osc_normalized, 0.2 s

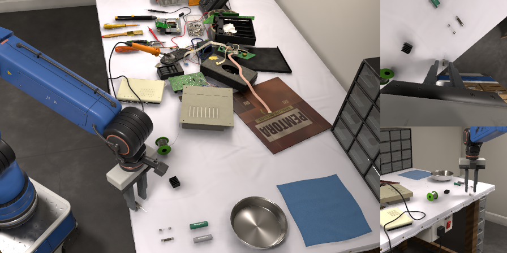R 333 -687 31, 0 -1 -100, -99 11 0, 32. Camera -97 -1070 928, 60 33 -73, 51 -86 4

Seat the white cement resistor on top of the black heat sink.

[0.000, -0.001, -0.074, 0.000, 0.000, 0.000, 0.50]
